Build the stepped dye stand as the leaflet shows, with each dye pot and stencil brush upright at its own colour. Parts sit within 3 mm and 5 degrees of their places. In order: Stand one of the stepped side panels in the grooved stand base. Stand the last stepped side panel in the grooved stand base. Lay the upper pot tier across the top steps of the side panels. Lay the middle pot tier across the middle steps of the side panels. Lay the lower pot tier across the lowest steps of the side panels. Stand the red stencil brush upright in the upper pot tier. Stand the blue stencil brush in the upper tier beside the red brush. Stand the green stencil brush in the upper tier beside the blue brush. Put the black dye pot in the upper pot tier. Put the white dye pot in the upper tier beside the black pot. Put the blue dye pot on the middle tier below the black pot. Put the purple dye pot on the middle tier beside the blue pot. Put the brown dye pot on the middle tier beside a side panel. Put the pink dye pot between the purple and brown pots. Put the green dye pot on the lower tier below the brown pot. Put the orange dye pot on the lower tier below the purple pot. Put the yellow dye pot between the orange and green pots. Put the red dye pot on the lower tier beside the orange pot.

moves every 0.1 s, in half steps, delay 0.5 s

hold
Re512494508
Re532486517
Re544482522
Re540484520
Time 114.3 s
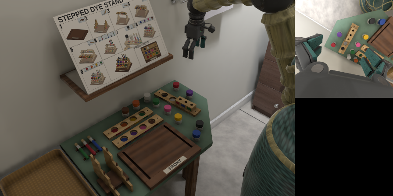C539 R550666536501600500444500417112e580560430

R499498499
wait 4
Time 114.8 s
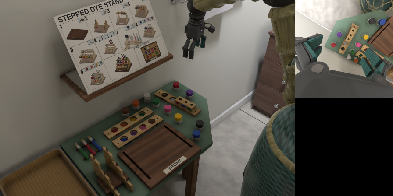C539 R550666536501600500444500417112e587557434

B500500496
B500500487
B500500474
R504500502 B500500462
B500500452
R503500500 B500500442
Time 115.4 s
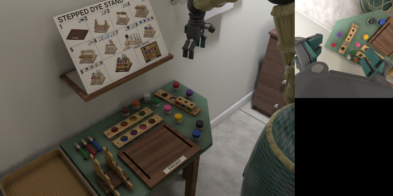C539 R550666536501600500444500417112e588557434

B500500435
R503498500 B500500430
B500500425
B500500423
B500500424
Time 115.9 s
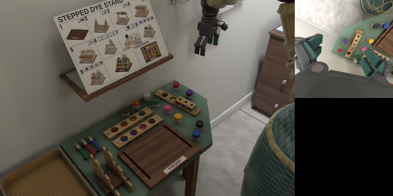C539 R573666544501600500434500425112e598557439

B500500426
B500500432
B500500437
B500500445
B500500455
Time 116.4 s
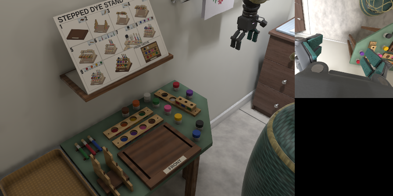C539 R623666551500600500416500446112e619557442

R496500499 B500500465
B500500478
R496500501 B500500490
R494498501 B494500498
B482500501
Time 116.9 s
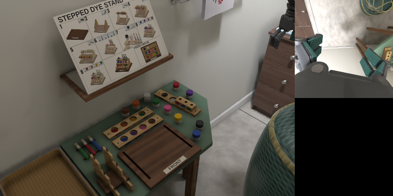C539 R666666546500600500405500468112e636557441

R501496494 B468500501
B457500500
B448500499
B442500499
B441500500
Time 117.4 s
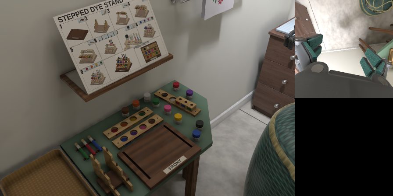C539 R676667542500600499404500473112e639557437

B443500500
B450500500
B461500499
B474500499
B488500500
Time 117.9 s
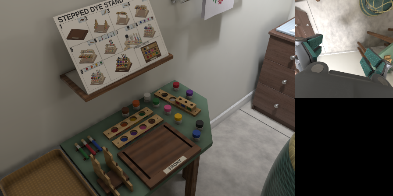C539 R683666515500600500404500473112e647557410

B497500505
B500500515
B501500527
R496498499 B501500539
B500500549
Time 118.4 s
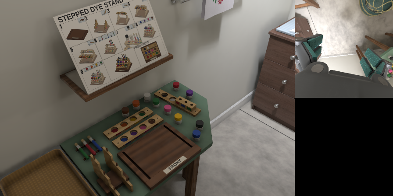C539 R689666494500600500404500473112e652557392

R496502501 B500500557
B501500564
B501500570
B500500575
R498498499 B500500578
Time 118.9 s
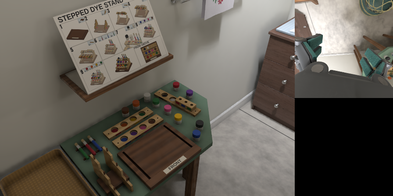C539 R672666499500600500407500464112e643557394

B500500577
B500500576
B500500572
B500500568
B500500561
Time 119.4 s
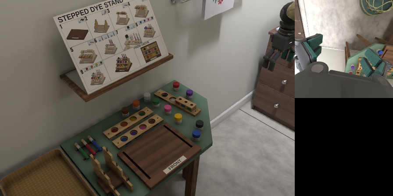C539 R625666503501600500419500441112e623557394

R501500499 B500500554
B500500544
R503500500 B500500534
B500500522
R503498500 B500500511
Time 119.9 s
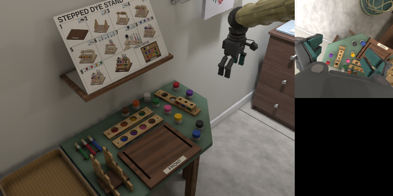C539 R575666493501600500438500421112e604557388

R504498502
hold
hold
hold
hold
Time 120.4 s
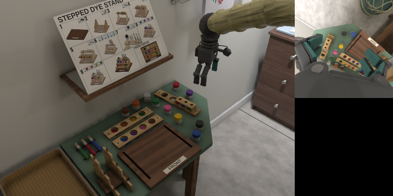C539 R554666484501600500449501414112e597557384

R500504500
R500512500e500514500
R500524500e502526499
R500534500e502538499
R500544500e500542500
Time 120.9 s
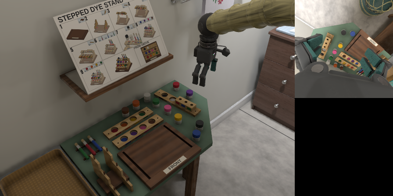C539 R553666484501600500449500414112e598557384

R500554497e497546503
R499552498e497544503
R500542500e498542501
R500538500e500540500
R500540500e500540500
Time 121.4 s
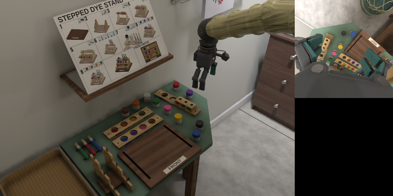C539 R554674484500600500449500414112e598564384

R499540498e502540499
R500538500e502540499
R500538500e500540500
R500540500e500540500
R499540498e500540500
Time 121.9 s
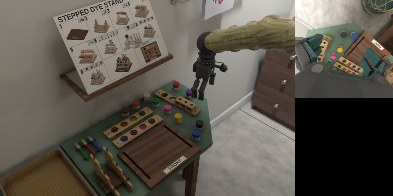C539 R554687484501600500449500414112e597576385

R502538499e502540499
R502538499e500540500
R500538500e500540500
R499540498e500540500
R499536498e502540499
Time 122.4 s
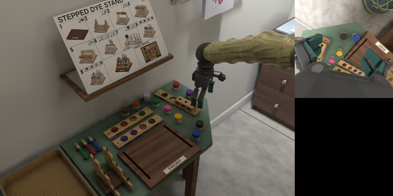C539 R553697484501600500449500414112e597585385

R500528500e502540496
R500518500e502530496
hold
hold
hold
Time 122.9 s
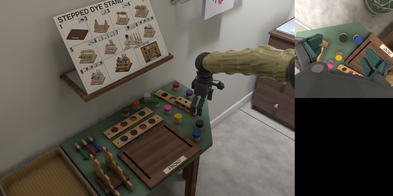C539 R553709484501600500449500414112e597598385

hold
hold
E500497
E500479
E500449
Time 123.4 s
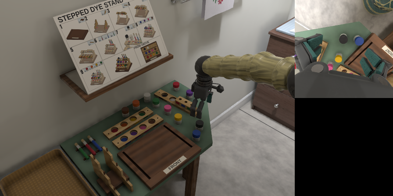C539 R553711484501600500449500414112e598602384

E500421
E500408
E500418
E500446
hold
hold
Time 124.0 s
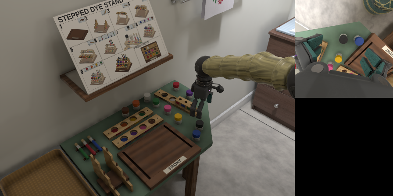C539 R553711484501600500449500414112e598602384

hold
hold
hold
hold
R492500493500492500500
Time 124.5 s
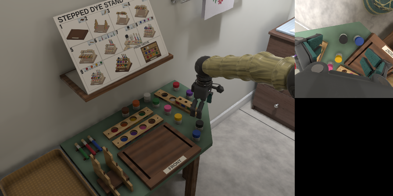C539 R553711484501600500449500414112e598602384

R480500485500482500500
R463498473500470500500
R450496466500458500500
R439494459500450500500
R435494457500446500500e511496504
R434494456498442501500e509496508
